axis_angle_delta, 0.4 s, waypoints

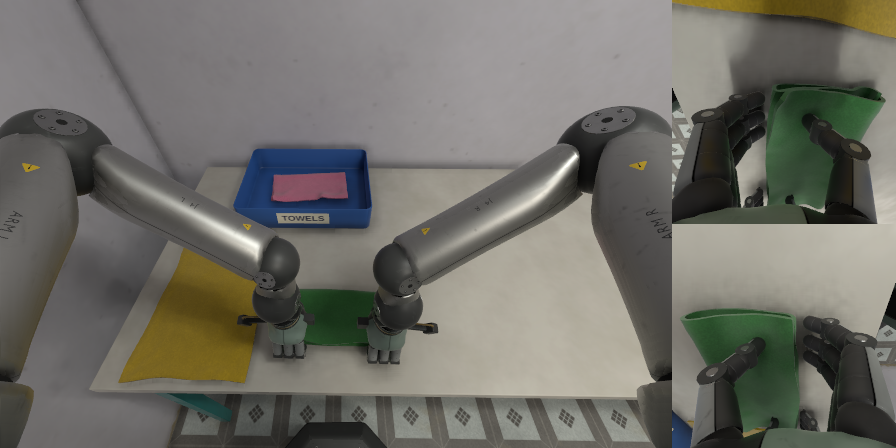R 360 -100 25, 13 -1 -99, -99 3 -13, 43, tips 0 -31 145, 23 30 147, 0 30 147, -23 30 147. L 371 96 24, 13 0 -99, 99 -3 13, 43, tips 0 30 145, 23 -30 147, 0 -30 146, -23 -30 147. Base. Head 0 48. Camera 134 0 668, 67 0 -74, 0 -100 0

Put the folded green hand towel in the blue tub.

right position: 0.4 0.0 -0.4; rotation: 0.01 -1.00 -0.02 1.5; gripper: 3.9; thumb: 0.0 0.3 0.0; index: 0.0 -0.3 0.0; middle: 0.0 -0.3 0.0; ring: 0.0 -0.3 0.0
left position: 0.3 0.0 -0.3; rotation: -0.21 -0.98 -0.02 1.6; gripper: 3.6; thumb: 0.0 -0.3 -0.1; index: 0.0 0.5 0.0; middle: 0.0 0.4 0.0; ring: 0.0 0.5 0.0
base: 0.1 0.0 0.0
head: 0.0 0.3
